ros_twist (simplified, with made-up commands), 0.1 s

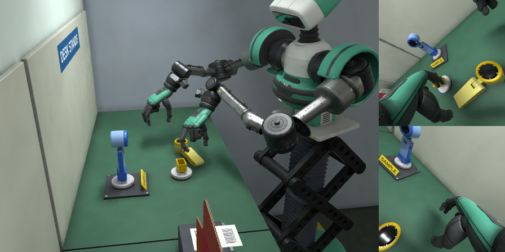R 518 -273 110, -1 -1 -100, 100 -8 -1, 65, tips 15 7 124, 24 87 125, 7 87 125, -10 40 66, -22 39 60. L 450 -55 85, -4 21 -98, -99 -13 2, 66, tips 15 -6 124, 23 -87 126, 7 -87 125, -10 -41 66, -21 -39 59. Base. Camera 916 1002 666, -35 -85 -40, -92 39 -1

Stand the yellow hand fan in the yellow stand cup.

right_twist: {linear: {x: -0.007, y: -0.154, z: 0.005}, angular: {x: 0.00, y: -0.02, z: 0.07}}
right_gripper: {position: 0.065}
right_thumb: {thumb_x: 0.000, thumb_y: 0.000, thumb_z: 0.000}
right_index: {index_x: 0.000, index_y: 0.000, index_z: 0.000}
right_middle: {middle_x: 0.000, middle_y: 0.000, middle_z: 0.000}
right_ring: {ring_x: 0.000, ring_y: 0.000, ring_z: 0.000}
right_little: {little_x: 0.000, little_y: 0.000, little_z: 0.000}
left_twist: {linear: {x: 0.001, y: -0.163, z: -0.010}, angular: {x: 0.04, y: 0.04, z: 0.09}}
left_gripper: {position: 0.066}
left_thumb: {thumb_x: 0.000, thumb_y: 0.000, thumb_z: 0.000}
left_index: {index_x: 0.000, index_y: 0.000, index_z: 0.000}
left_middle: {middle_x: 0.000, middle_y: 0.000, middle_z: 0.000}
left_ring: {ring_x: 0.000, ring_y: 0.000, ring_z: 0.000}
left_little: {little_x: 0.000, little_y: 0.000, little_z: 0.000}
cmd_vel: {linear: {x: 0.000, y: 0.000}, angular: {z: 0.00}}
